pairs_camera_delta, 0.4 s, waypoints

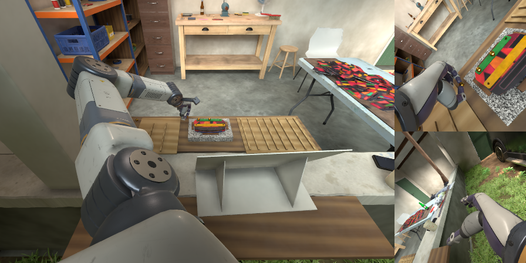R 540 355 105, 30 -38 88, 95 22 -23, 96, tips 15 -12 123, 21 106 124, 4 106 125, -13 107 122, -28 104 102. L -58 -71 922, 0 75 66, -32 63 -71, 1, tips 17 -35 106, 19 -57 108, 6 -45 63, -10 -43 56, -22 -42 51. Base. Head 62 41. Camera 618, 0 -75 -66

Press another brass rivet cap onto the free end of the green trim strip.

R: position x=+0 y=+0 z=+0 | L: position x=+126 y=-8 z=-9 rotation rx=-0.1 ry=+12.5 rz=+10.6 grip=-1 thumb thumb_x=+3 thumb_y=-17 thumb_z=-11 index index_x=+3 index_y=+16 index_z=-11 middle middle_x=+0 middle_y=+0 middle_z=+1 ring ring_x=+0 ring_y=+1 ring_z=+0 little little_x=+1 little_y=+1 little_z=+0 | base forward=+0 left=+0 turn_left=+0.0
